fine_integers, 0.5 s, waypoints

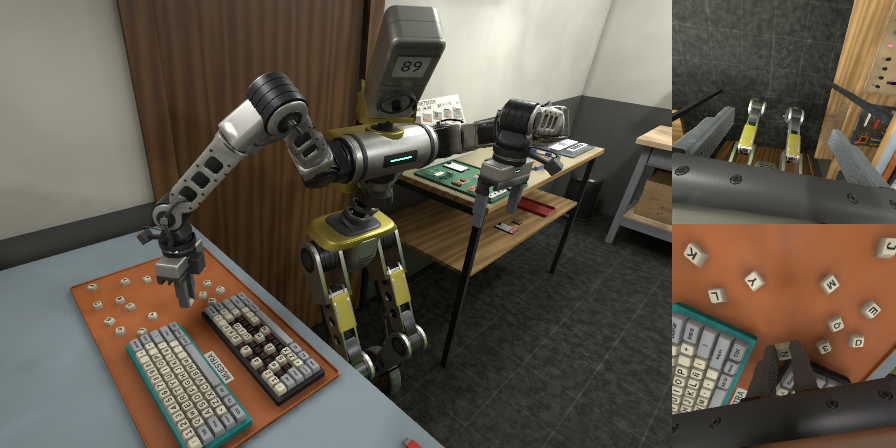R 94 -574 57, 0 0 -100, -73 68 0, 17. L 398 13 243, 0 0 -100, 0 -100 0, 110. Base. Camera 822 -720 619, -71 52 -47, 57 82 4
9415,-57360,5701,-12476,28801,-60,1673,39845,1348,24297,31406,40,7,11000,0,0,0

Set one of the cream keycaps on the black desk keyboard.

17560,-49732,5383,-2577,31291,-23,1079,39866,1333,24288,31403,35,3,11000,22,-5,-2
